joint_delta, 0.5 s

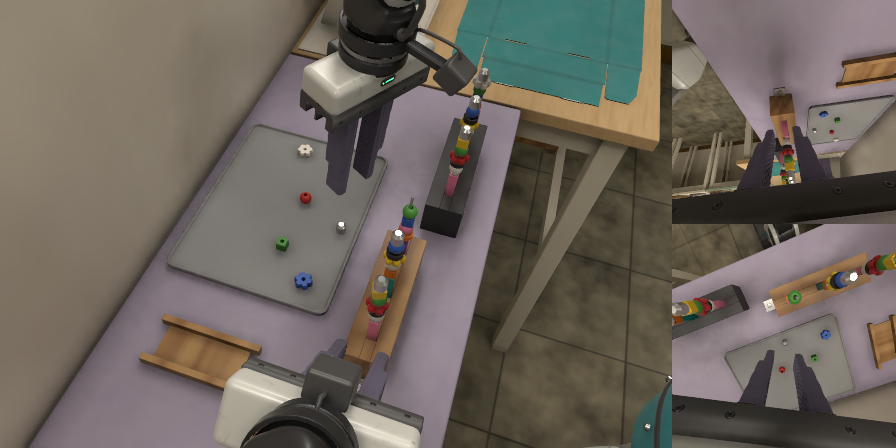R joints 118 58 -116 110 -81 80 -99, 449 -292 114, 8 0 -100, 54 84 4, 30. L joints 108 29 -117 112 -56 27 145, 383 -72 111, -5 -70 -71, 100 -7 -1, 28. Torso joints 305. Base. Camera 355 151 605, 14 -59 -79, -96 -27 3

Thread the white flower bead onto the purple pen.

R452482468341513474735500 L498500500499500499499500 T501 B500500500
